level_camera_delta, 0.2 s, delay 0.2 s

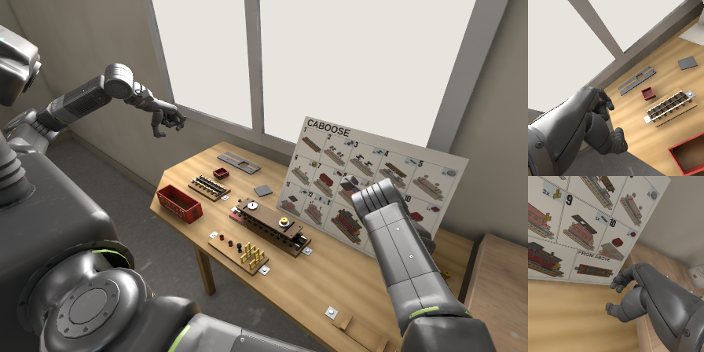R 268 492 390, 0 100 -1, 93 1 37, 28, tips 15 25 125, 24 68 125, 6 68 125, -10 40 66, -21 39 60. L -320 388 824, 0 100 0, -65 0 -76, 23, tips 17 -20 106, 17 -74 107, 6 -44 74, -10 -40 66, -21 -39 59. Base. Camera 586, -2 56 82, 100 3 0

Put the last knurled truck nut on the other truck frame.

R604524489501467499501t500500500i500500500m500500500r500500500l500500500 L500500500500500500501t500501500i500500500m500500500r500500499l500500500 B500500500
